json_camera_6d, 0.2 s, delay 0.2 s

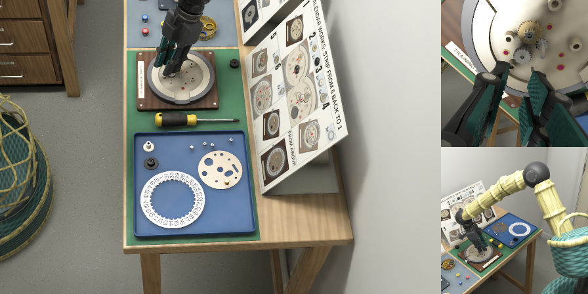R -132 -211 1667, -35 69 64, 67 66 -34, 23. Camera 1396, 7 -53 -85
{"arm": {"position": [-0.132, -0.211, 1.667], "rotation": [0.654, -0.309, 0.691, 0.672, 0.656, -0.343], "gripper": 0.023}}

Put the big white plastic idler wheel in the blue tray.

{"arm": {"position": [-0.134, -0.197, 1.690], "rotation": [0.653, -0.308, 0.692, 0.672, 0.656, -0.343], "gripper": 0.023}}
